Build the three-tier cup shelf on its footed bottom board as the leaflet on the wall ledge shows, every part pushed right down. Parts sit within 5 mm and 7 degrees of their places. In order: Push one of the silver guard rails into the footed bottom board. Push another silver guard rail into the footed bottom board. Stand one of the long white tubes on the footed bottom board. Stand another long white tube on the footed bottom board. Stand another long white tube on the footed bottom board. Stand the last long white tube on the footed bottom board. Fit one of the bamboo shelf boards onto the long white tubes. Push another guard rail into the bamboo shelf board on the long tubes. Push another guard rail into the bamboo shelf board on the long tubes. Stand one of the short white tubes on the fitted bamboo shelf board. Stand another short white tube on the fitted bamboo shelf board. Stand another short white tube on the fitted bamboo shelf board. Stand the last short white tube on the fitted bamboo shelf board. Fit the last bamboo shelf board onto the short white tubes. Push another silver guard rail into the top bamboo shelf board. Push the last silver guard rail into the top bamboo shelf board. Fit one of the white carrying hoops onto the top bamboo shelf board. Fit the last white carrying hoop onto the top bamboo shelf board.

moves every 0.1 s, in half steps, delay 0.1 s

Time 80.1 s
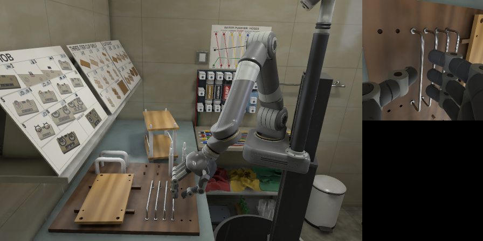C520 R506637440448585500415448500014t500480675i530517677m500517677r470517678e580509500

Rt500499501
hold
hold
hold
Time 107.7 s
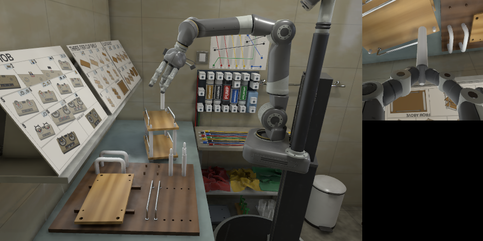C520 R480556547457590507479498402006t500484675i530597675m500512677r470596676e610495535

R457488595498512501500
R457508595500510500500
R458522593501510502500
R457530591501510502500
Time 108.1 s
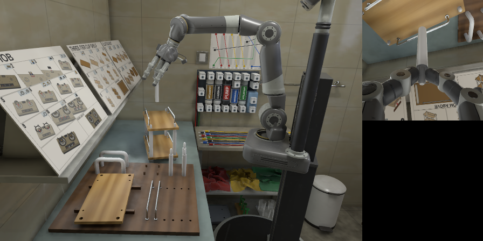C520 R471554568458590510471497404006t500484675i530596676m500512677r470594676e597497539

R457532591501510502500
R455532592501508502500
R455530592501508502500
R454528588499510503500
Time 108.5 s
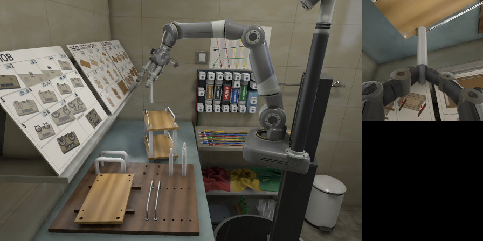C520 R461561589459590513465497406006t500484675i530596676m500512677r470594676e584501545

R455530574501508502500
R462536554501506502500
R479542528
R495540509
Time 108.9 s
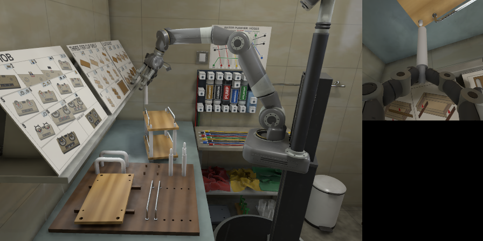C520 R452569603460590514460496409006t500484675i530596676m500512677r470594676e571508553

R500524500
hold
R501500497
hold
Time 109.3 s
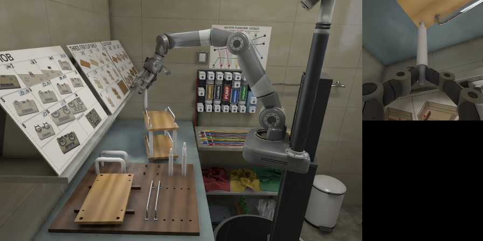C520 R452573604459590515459496409006t500484675i530596676m500512677r470594676e570508553

R499502498
R499510498502500499500
R498518496
R501520497503500501500
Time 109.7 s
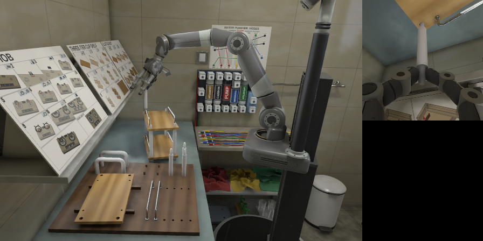C520 R452575603459590515460497409006t500484675i530596676m500512677r470594676e570508553

R502524499
R500524500
R500524500
R500514500
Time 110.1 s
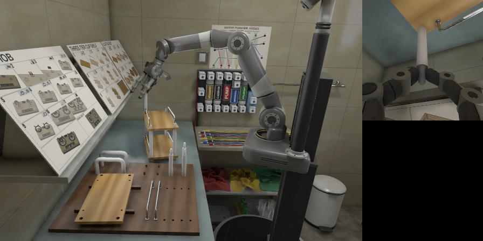C520 R452579603458590516460497409006t500484675i530596676m500512677r470595676e570508553

hold
hold
hold
Rt500504499m500493498r500499501
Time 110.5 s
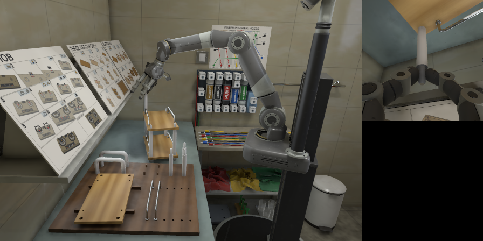C520 R452580603457589515460496409006t500484675i530596676m500512677r470596675e571508553

R497506499t500499500m500499500r500500501
R497504499t500498500m500501500r500500499
Rt500497500m500502500r500500499
Rt500497499m500504499
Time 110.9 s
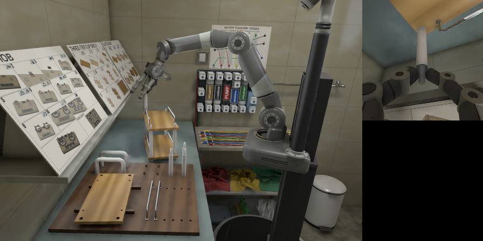C520 R452580604458589515460496409009t500482676i530596676m500514678r470596675e571508553

R499500498t500494500i500508496m500507500r500505498
R500474496t500495500i500517490m500507500r500514493
R506450489501498497500i500521487r500521488
R528454467501496497500i500518487r500518489
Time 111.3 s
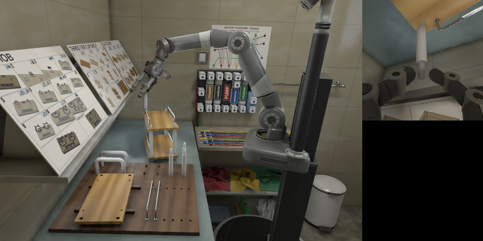C520 R452576603458590515460497408021t500476675i530607670m500521678r470605670e571508553

R550478441500492496500i500512490r500512492
R561496426500490496500i500507494r500508493
R564506422500490496500i500505496r500505496
R562516425500490494500
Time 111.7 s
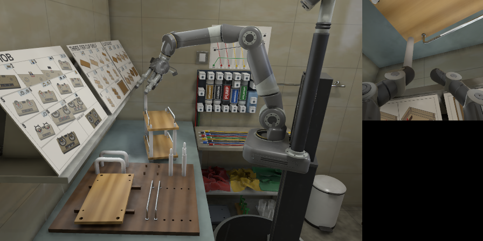C520 R463572589459590513466498406023t500476675i530623658m500522678r470622659e581502547

R560522424500490494500r500502499
R557528423500488494500
R558532425498488494500
R554536426498490494500
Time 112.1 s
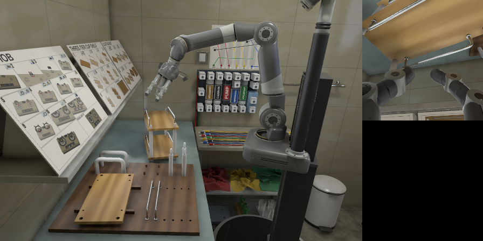C520 R476578572461592510474500403023t500476675i530625657m500522678r470623658e595497541

R552540425500490494500r500502498
R552542425500490494500
R552544425498488494500
R551544428498488494500
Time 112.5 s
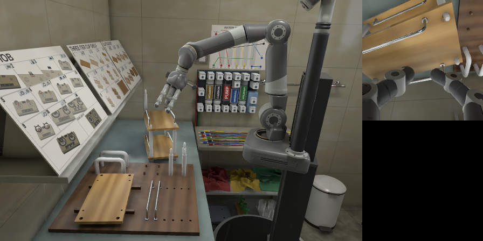C520 R488587556464593507482500402023t500476675i530625657m500522678r470623659e606495537

R550544426500490494500
R550544426500490496500r500503497
R550546426498488496500
R548546427498490494500
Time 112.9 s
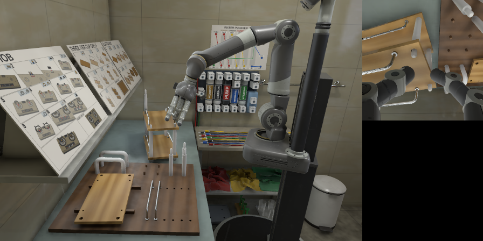C520 R499597539466594504490501400023t500476675i530625657m500522678r470623659e613495534

R547546425498490494500
R546546427498488496500
R545546434498490496500
R530548456498494496500
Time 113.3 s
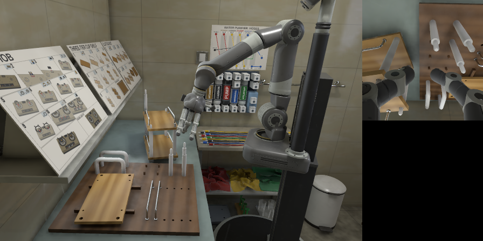C520 R510607523469595501498500400023t500476675i530625657m500522678r470622659e617495533

R514546477499496498500
R505528491
hold
hold
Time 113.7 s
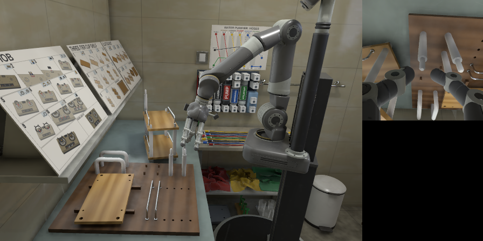C520 R513615518470595500500500400023t500476675i530625657m500522678r470622659e615495533

hold
R494514500
R490528502
R487532501499500498500
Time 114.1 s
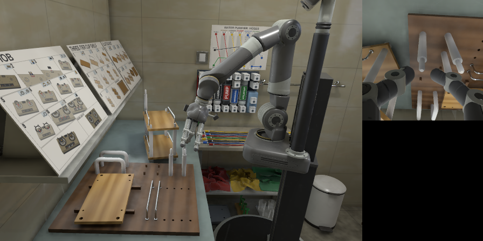C520 R512617518470595500500500400023t500476675i530625657m500522678r470622659e614495533

R489528500
R492526501
R496524500
R497514499
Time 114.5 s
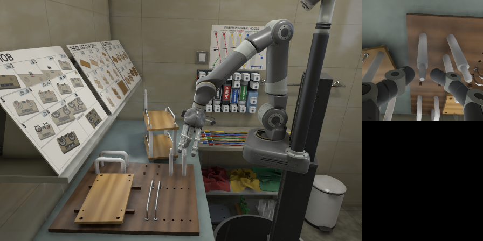C520 R510624518471596500500500400023t500476675i530625657m500522678r470622659e606495533

hold
hold
Rt500503500m500497500r500502498
Rt500504500m500496500
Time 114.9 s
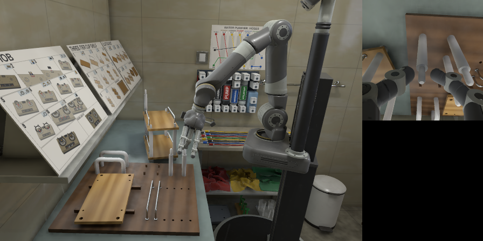C520 R510625518471596500500500400023t500476675i530625657m500522678r470622659e605496533

Rm500496500
Rt500504500m500496500
Rt500504500m500496500
Rm500496500
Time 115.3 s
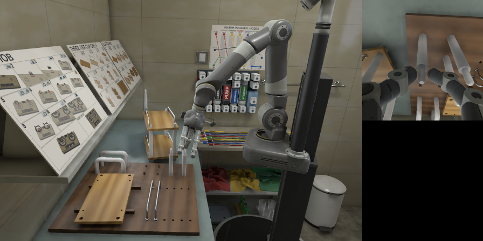C520 R510625518471596500500500400014t500480675i530625657m500517678r470621660e605496533

Rt500504500m500496500
Rm500496500
Rt500499500m500499499
Rt500502499i500498502m500494497r500502498
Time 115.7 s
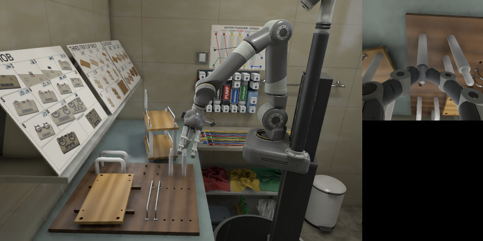C520 R510625518471596500500500400008t500483676i530625657m500514678r470621660e605496533

Rt500506497i500493506m500489495r500498502
Rt500509497m500487495r500494505
R500494500i500492506r500492506
R499470503t500508497i500492506r500492506
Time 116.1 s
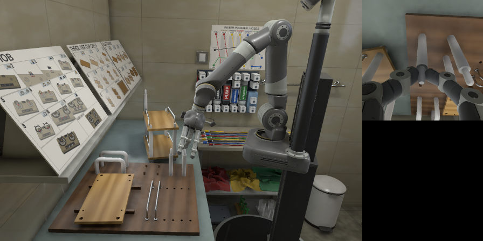C520 R510625518471596500500500400006t500483675i530618662m500512677r470618663e605496533

R498442505t500508497i500492506r500494505
R492422516497502499500i500492505r500493504
R482414531492506497500i500492505r500496503
R474410543489510494500i500492505
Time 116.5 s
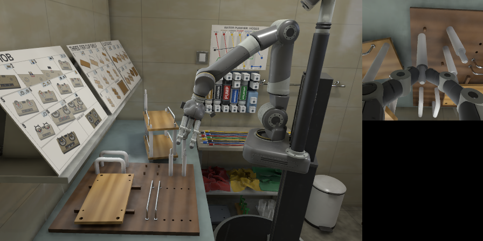C520 R509611520471596498499498400006t500484675i530608669m500513677r470607671e612495533

R472410548487510494500i500492505
R471410551487510494500
R469408551487510494500
R468412554489510494500
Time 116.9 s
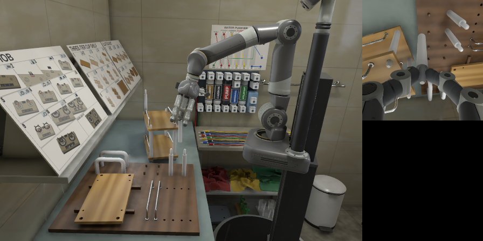C520 R503591531474596491492489401006t500484675i530600674m500513677r470607671e615495534

R468416558489512494500
R466422566489512494500
R465428573490512496500
R461442580491512495500
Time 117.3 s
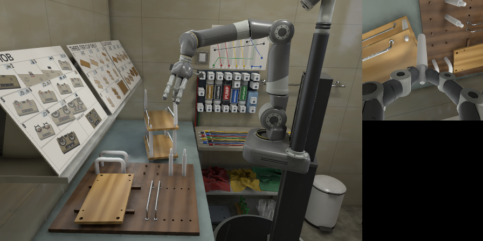C520 R496572544477596485483480403006t500484675i530599675m500513677r470608671e609495536

R460456587493512494500
R459476596496512495500
R461492602499512498500
R466502602502510499500
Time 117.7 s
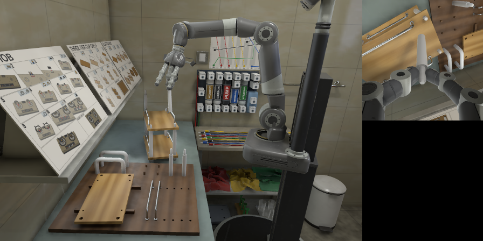C520 R487563563479596482474477406006t500484675i530599675m500513677r470608671e596497541

R470504603506510500500
R479504603510512503500
R486504605515510505500
R495502605520510507500e484506509
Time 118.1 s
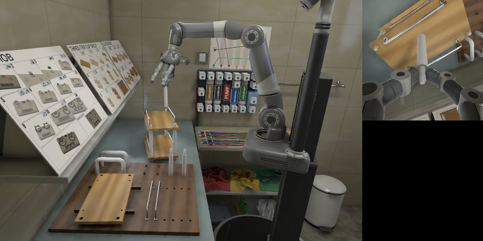C520 R481564587477597489467481408006t500484675i530599675m500513677r470608671e585501548

R500504601523510508500
R502514585520510507500
R504526569517508506500
R503538540
